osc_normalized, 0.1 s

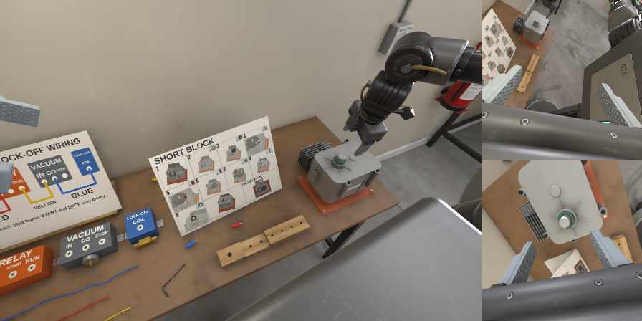R 406 -572 296, 18 -16 -97, -93 31 -22, 80. L 330 69 665, -13 -81 -56, -97 -2 26, 110. Base. Camera 117 -35 803, 57 -30 -77, -47 -88 0

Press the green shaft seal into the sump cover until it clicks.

[-0.006, 0.009, 0.021, -0.010, -0.013, 0.001, -0.45, 0.000, 0.000, 0.000, 0.000, 0.000, 0.000, -1.00, 0.000, 0.000, 0.000]
